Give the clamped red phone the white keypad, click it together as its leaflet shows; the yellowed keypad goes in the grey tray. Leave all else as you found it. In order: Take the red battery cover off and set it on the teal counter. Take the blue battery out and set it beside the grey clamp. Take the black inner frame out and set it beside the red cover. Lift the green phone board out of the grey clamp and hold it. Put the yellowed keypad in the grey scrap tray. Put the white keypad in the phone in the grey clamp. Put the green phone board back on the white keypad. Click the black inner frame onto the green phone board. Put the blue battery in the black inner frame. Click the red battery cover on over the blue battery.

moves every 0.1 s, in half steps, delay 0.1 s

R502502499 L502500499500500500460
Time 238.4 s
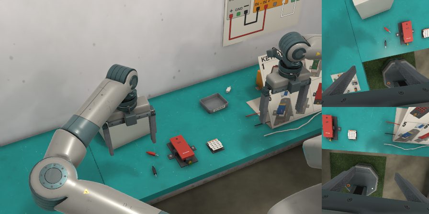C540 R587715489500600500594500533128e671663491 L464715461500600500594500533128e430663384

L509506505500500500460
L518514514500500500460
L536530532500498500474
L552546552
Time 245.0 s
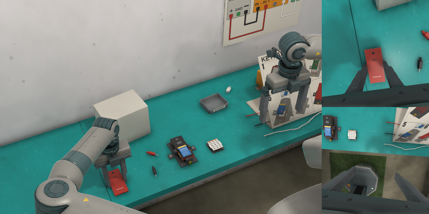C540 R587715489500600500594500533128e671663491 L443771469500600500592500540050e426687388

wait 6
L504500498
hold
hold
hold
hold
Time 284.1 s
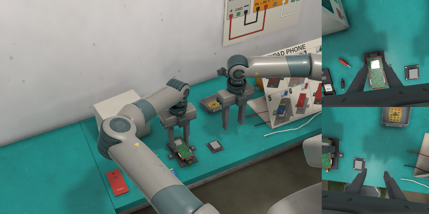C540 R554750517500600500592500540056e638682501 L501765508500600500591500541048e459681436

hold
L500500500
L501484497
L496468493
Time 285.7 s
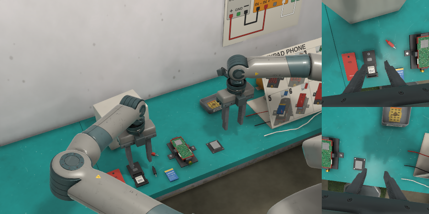C540 R553750516500600500592500540056e638682501 L464760480501600501591499541058e433679403

L487538486
hold
L501508497501500502500
hold
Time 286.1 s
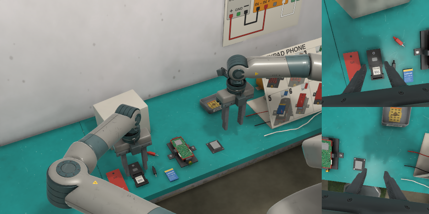C540 R553750517500600500592500540056e638682501 L461766478500600500592500540058e431683400

hold
L502500499
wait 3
L504498498
hold
hold
L504510500
L503520501
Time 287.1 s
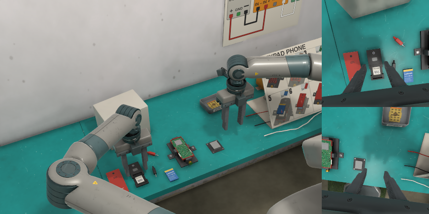C540 R553750516500600500592500540056e638682501 L461766478500600500592500540058e431683400

L503526501
L502524499
L504518498
hold
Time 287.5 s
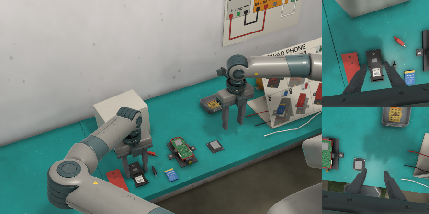C540 R553750516500600500592500540056e638682501 L461769478500600500592500540058e431684400

hold
hold
L502500499
hold
L502500499500500500460
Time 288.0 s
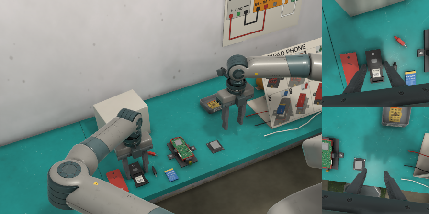C540 R553750516500600500592500540056e638682501 L461770478500600500592500540058e431685400

L502500499500500500460
L502500499500500500490
L502500499500500500490
L502498499500500500490
L502484499
L505464502
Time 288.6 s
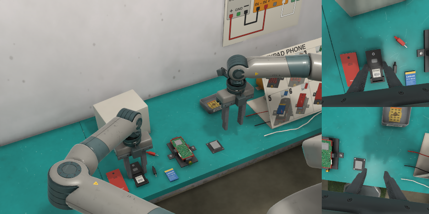C540 R553750516500600500592500540056e638682501 L461770478500600500592500540047e431685400

L520438508e512464512
L538422519
L569430537
L597448553
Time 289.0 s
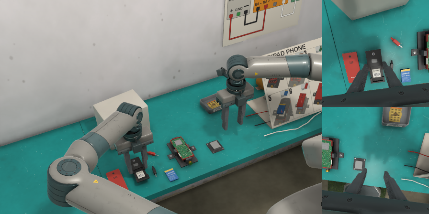C540 R553750516500600500592500540056e638682501 L463763479500600500592500540047e432681401

L617472565e565474597
L628488571
L632496574
L631500572
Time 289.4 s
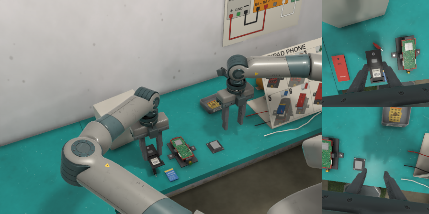C540 R554750517500600500592500540056e638682501 L479756489500600500592500540047e440676414

L623508569e585500596
L610518562e580508586
L581530543e559514562
L551534526e537518540
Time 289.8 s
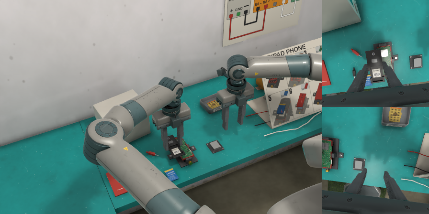C540 R554750517500600500592500540056e638682501 L498757500500600499592500540047e453676429

L523528511
hold
hold
hold
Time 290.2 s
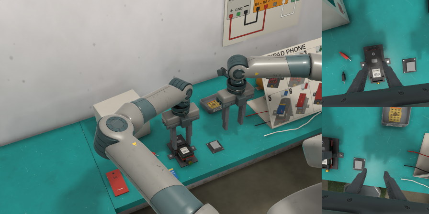C540 R554750516500600500592500540056e638682501 L504761503500600500592500540047e457678434

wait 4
L499502498
hold
hold
L501504497
L501506497
L501508497
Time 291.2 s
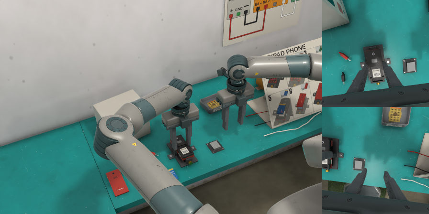C540 R554750517500600500592500540056e638682501 L504762503500600500592500540047e457678434

L501508497
hold
hold
L501508497
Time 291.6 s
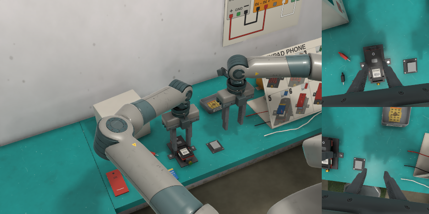C540 R554750516500600500592500540056e638682501 L504763503500600500592500540047e457679434

L501512497
L501516497
L499520498
hold
hold
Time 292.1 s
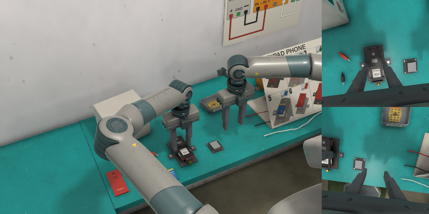C540 R554750516500600500592500540056e638682501 L504763503500600501592500540047e457679434

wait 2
L501516497
L501510497
L501504497
L501500497
hold
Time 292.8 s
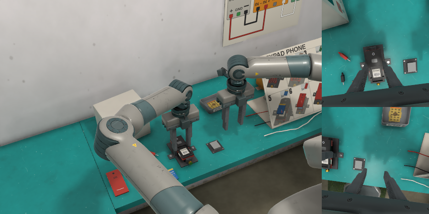C540 R554750516500600500592500540056e637682501 L504763503500600500592500540047e457679434

hold
hold
L501498497
L501494497
hold
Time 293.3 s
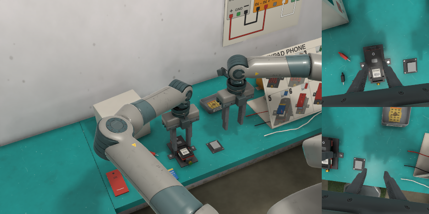C540 R554750517500600500592500540056e638682501 L504763503500600500592500540047e457679434

hold
hold
L500500500
hold
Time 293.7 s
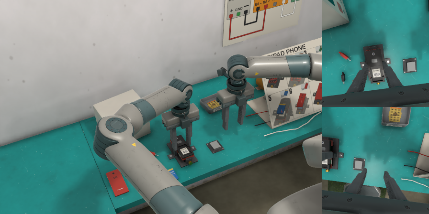C540 R554750516500600500592500540056e638682501 L504762503500600500592500540047e457679433

hold
L501504497
L501506497
L501508497
L502508499
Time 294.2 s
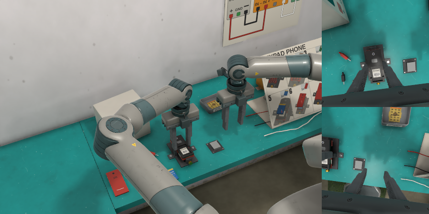C540 R554750517500600500592500540056e638682501 L504762503500600500592500540047e457679434

hold
L502504499
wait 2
L501508497
L501514497
L501520497
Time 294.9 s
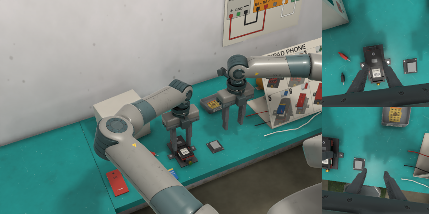C540 R554750516500600500592500540056e638682501 L504763503500600500592500540047e457679434

L501524497
hold
hold
hold
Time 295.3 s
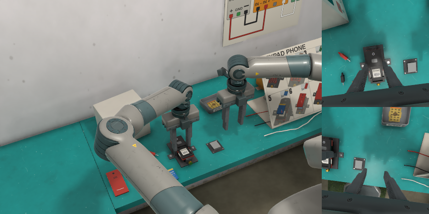C540 R554750516500600500592500540056e638682501 L504763503500600500592500540047e457680434

hold
L501516497
L501510497
L501504497
L501498497
hold
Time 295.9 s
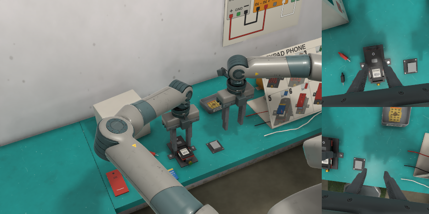C540 R554750517500600500592500540056e637683501 L504763503500600500592500540047e457680434

hold
hold
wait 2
L501498497500500500510
L501498497500500500509
